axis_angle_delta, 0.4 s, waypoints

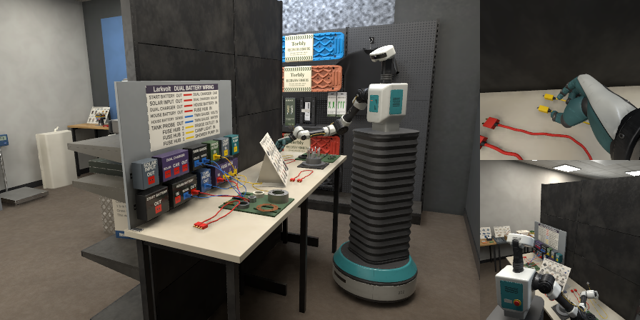R 504 -560 934, 57 30 -76, 47 -88 1, 17, tips 15 24 124, 15 69 126, 6 43 74, -10 40 66, -21 39 60. Base. Camera 1567 1934 1453, -28 -94 -21, -96 29 -2

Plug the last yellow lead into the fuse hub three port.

position: 4.8 1.7 -5.0; rotation: -0.19 0.16 0.97 1.1; thumb: 0.0 0.1 0.0; index: 0.0 0.0 0.0; middle: 0.0 0.0 0.0; ring: 0.0 0.0 0.0; little: 0.0 0.0 0.0
